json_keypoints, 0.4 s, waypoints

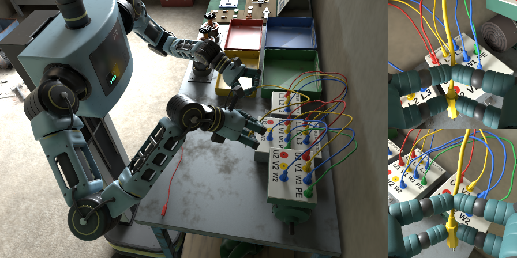R 547 -140 316, 71 38 -60, 61 -75 24, 0, tips 19 -5 109, 19 7 109, -19 11 108, -19 -11 108. L 535 127 207, 82 -34 -45, -49 -83 -27, 0, tips 19 5 109, 19 -6 109, -19 -11 108, -19 11 107. Base. Camera 539 -645 894, -20 63 -75, 97 20 -9
{"right": {"points": [461.6, -185.5, 388.0, 540.5, -132.6, 314.0, 552.6, -147.7, 318.9], "thumb": [18.6, -4.7, 108.6], "index": [18.6, 7.1, 108.8], "middle": [-18.6, 11.1, 107.9], "ring": [-18.6, -11.5, 108.1]}, "left": {"points": [435.8, 167.8, 261.7, 529.6, 118.4, 204.8, 539.5, 134.9, 210.2], "thumb": [18.6, 4.8, 108.7], "index": [18.6, -6.4, 108.6], "middle": [-18.6, -11.3, 108.2], "ring": [-18.6, 10.6, 107.0]}, "base": [0.0, 0.0, 0.000]}

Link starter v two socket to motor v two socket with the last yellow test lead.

{"right": {"points": [494.2, -160.6, 341.0, 603.7, -124.3, 306.4, 609.1, -143.3, 309.5], "thumb": [18.6, 4.7, 100.9], "index": [18.6, -7.8, 95.9], "middle": [-18.6, -2.4, 97.1], "ring": [-18.6, 2.3, 97.1]}, "left": {"points": [470.3, 143.1, 217.3, 574.4, 89.9, 188.5, 582.7, 107.7, 192.4], "thumb": [18.6, -4.7, 101.0], "index": [18.6, 7.7, 96.0], "middle": [-18.6, 2.4, 97.5], "ring": [-18.6, -1.6, 98.1]}, "base": [-0.1, 0.0, 0.000]}
